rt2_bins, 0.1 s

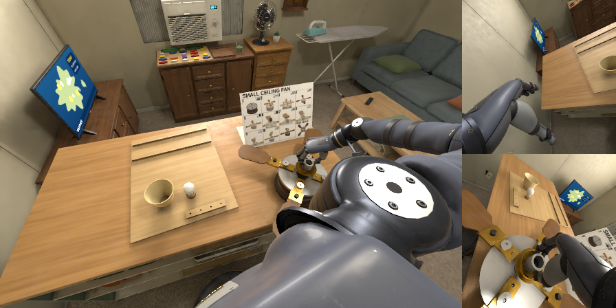R 238 -564 184, -1 0 -100, 81 59 -1, 27, tips 8 25 124, 25 67 126, 6 67 125, -10 43 56, -22 42 51. L 379 331 483, 0 0 -100, -100 0 0, 96, tips 15 12 123, 21 -106 124, 4 -106 125, -13 -107 122, -28 -104 102. Base. Head -40 50. Camera 109 -49 760, 49 -41 -77, -64 -77 0

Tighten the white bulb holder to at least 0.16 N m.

0 128 128 128 128 128 107 222 129 128 128 128 128 128 128 128 128 128 128 128 128 128 128 128 128 128 128 128 128 0 128 128 128 128 128 128 128 128 128 128 128 128 128 128 128 128 128 128 128 128
